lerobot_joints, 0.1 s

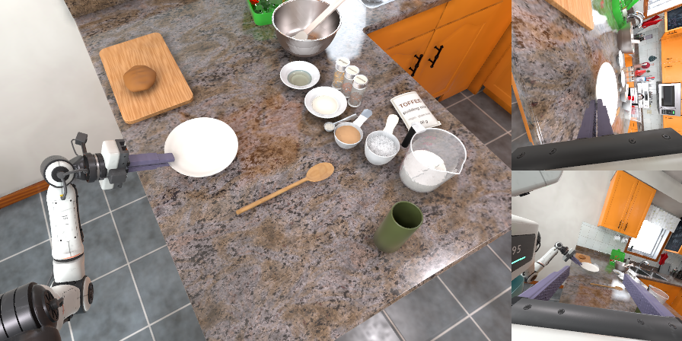R joints 27 29 6 138 -79 74 -22, 345 -59 293, 20 98 -7, 97 -19 16, 128. L joints -6 20 71 121 -113 91 54, 363 558 70, 88 0 -47, 47 0 88, 4. Torso joints 357. Camera 346 -15 834, 23 48 -85, 88 -47 -3
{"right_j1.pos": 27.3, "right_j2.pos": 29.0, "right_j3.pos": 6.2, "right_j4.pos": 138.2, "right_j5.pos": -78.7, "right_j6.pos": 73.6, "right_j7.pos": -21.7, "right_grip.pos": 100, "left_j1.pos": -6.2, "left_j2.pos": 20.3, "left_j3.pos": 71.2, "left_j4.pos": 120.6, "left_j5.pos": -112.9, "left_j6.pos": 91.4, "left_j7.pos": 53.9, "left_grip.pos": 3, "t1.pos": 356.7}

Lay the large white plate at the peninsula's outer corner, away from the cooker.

{"right_j1.pos": 27.2, "right_j2.pos": 29.0, "right_j3.pos": 6.3, "right_j4.pos": 138.3, "right_j5.pos": -78.6, "right_j6.pos": 73.6, "right_j7.pos": -21.8, "right_grip.pos": 100, "left_j1.pos": -6.2, "left_j2.pos": 19.7, "left_j3.pos": 71.5, "left_j4.pos": 120.7, "left_j5.pos": -112.5, "left_j6.pos": 90.8, "left_j7.pos": 53.1, "left_grip.pos": 0, "t1.pos": 356.8}
